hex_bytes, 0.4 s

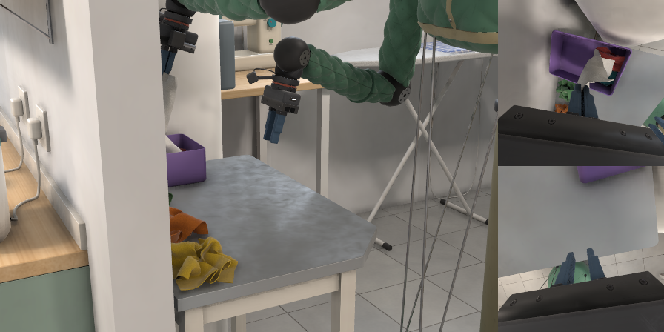R 48 458 1724, -25 96 -12, -43 0 90, 24. L -215 300 1714, -30 94 -14, 85 33 41, 2. Base. Camera 560, 0 30 96, 100 2 0

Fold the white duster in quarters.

800800800800800800C928036B38FC8C47FA802FFF800800800
